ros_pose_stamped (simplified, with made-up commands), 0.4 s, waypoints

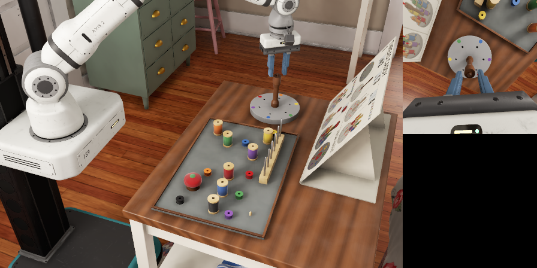R 601 395 927, 0 0 -100, -84 -54 0, 33. Base. Camera 841 -811 1595, -31 74 -60, 93 36 -3
pose: {position: {x: 0.6010, y: 0.3952, z: 0.9266}, orientation: {x: -0.878, y: 0.478, z: 0.001, w: 0.000}}
gripper: {position: 0.0327}
base: {forward: 0.0000, left: 0.0000, turn_left: 0.000}

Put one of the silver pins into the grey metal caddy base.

pose: {position: {x: 0.6213, y: 0.3407, z: 0.9446}, orientation: {x: -0.878, y: 0.478, z: 0.002, w: -0.004}}
gripper: {position: 0.0187}
base: {forward: -0.0001, left: 0.0000, turn_left: 0.000}
